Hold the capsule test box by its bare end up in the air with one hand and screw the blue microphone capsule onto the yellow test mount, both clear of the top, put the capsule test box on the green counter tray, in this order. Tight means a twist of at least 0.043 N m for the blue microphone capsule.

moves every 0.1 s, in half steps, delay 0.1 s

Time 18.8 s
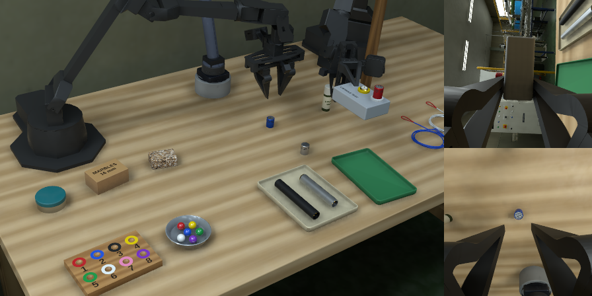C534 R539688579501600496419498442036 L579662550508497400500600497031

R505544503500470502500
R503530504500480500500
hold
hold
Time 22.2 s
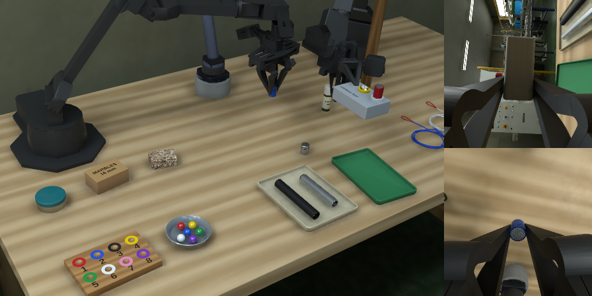C534 R539677579499600495435496424019 L579662550508497400500600497031

R489368453501476496500 L462494504498516500500
R486402419501464496500 L433514510502528500500
R490428390501460494500 L408526518502538498500
R491438380501460490500 L389526518500546498500
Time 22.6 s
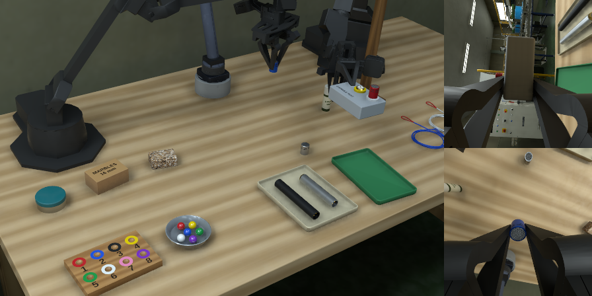C534 R538663572498600495449494414019 L574664551500498400499600498031

R488454389501462492500 L380512511496548499500
R488464407501466492500 L382506509494548499500
R489470427501470494500 L384502509492546501500
R490478447501478492500 L393500512492544501500
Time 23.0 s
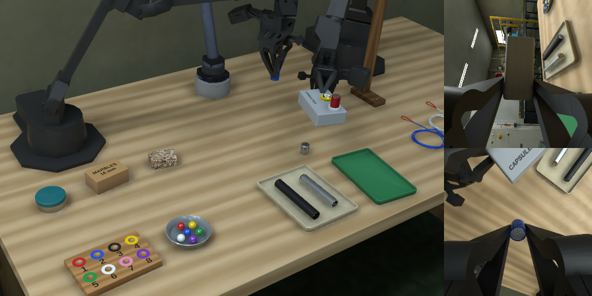C534 R536661554499600495469495405019 L556670553475499403500600499031

R491486467501484492500 L401496515494540501500
R493488483 L413492513494536501500
L421490510494530501500
L432490506492526501500
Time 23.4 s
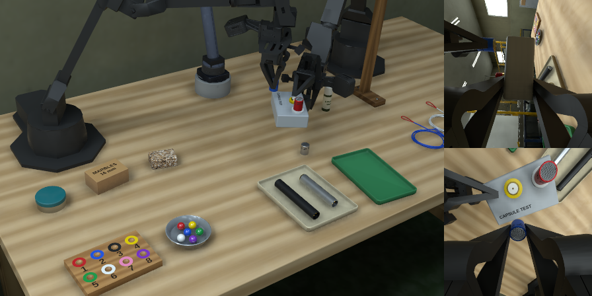C534 R535664549499600495478495403019 L542673556455500411500600500031

L444486504492520501500
L460482502492516503500
hold
L485476496
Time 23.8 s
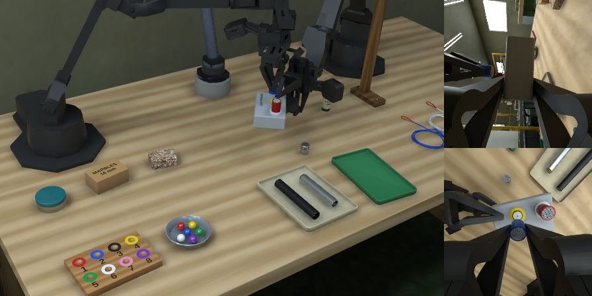C534 R535664549499600495478495403019 L534676558445500416500600500031

hold
hold
R502478500501500494500
R504492499503500493500
R506500501
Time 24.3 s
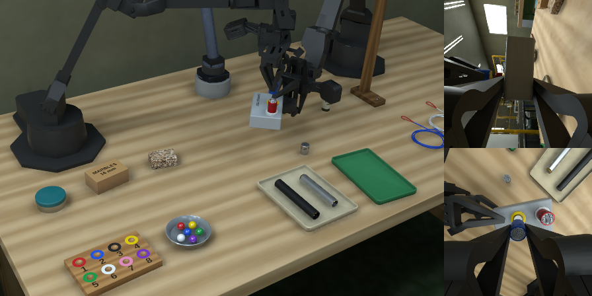C534 R535664549499600495478495403019 L534676558445500417500600500031

R506504499503500495500
R504498499
hold
hold
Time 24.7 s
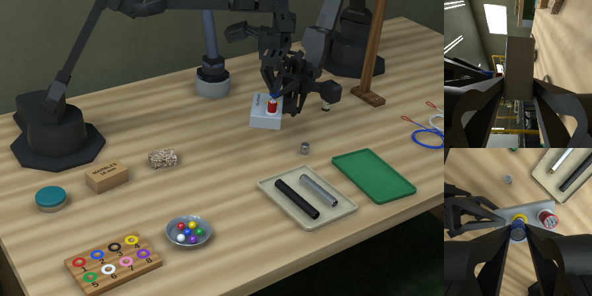C534 R536666549500600496478497403019 L534676558445500417500600500031

R502500498
R501506496502498498500
R499508496502498500500
R499508494
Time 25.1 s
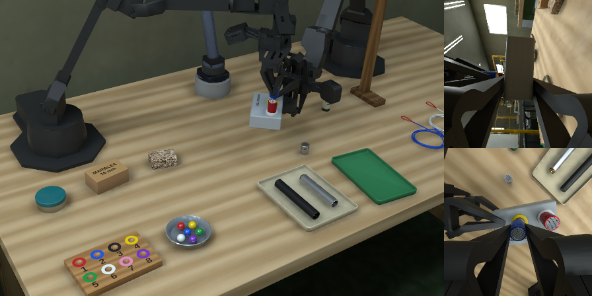C534 R536667549500600497479497402019 L534676558445500417500600500031

R499504496
hold
hold
hold
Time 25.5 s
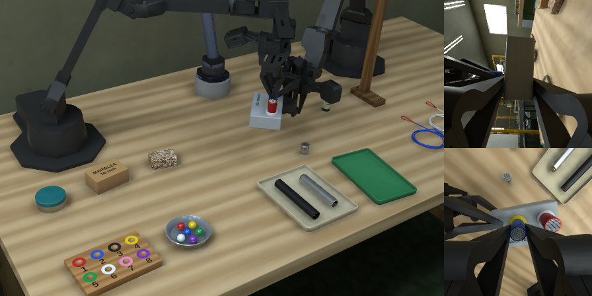C534 R536669548499600497479497402019 L534676558445500417500600500031

hold
R502494498499500496500
R502496498
R504496497
hold
L493470495492500503500
